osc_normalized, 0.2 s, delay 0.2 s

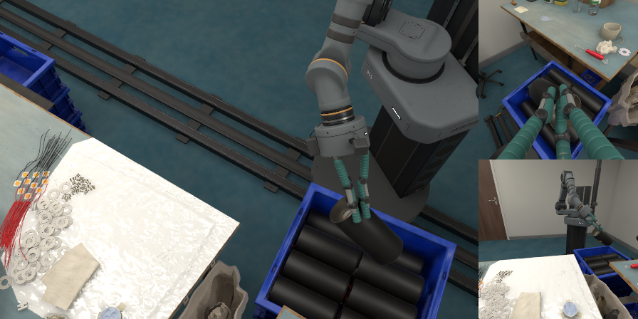R 385 314 891, 3 77 -64, 80 37 48, 11. Base. Camera 754 576 1782, -18 -46 -87, -93 37 0

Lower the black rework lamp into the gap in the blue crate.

[-0.216, 0.029, -0.199, 0.035, 0.181, -0.028, 1.00, 0.000, 0.000, 0.000]
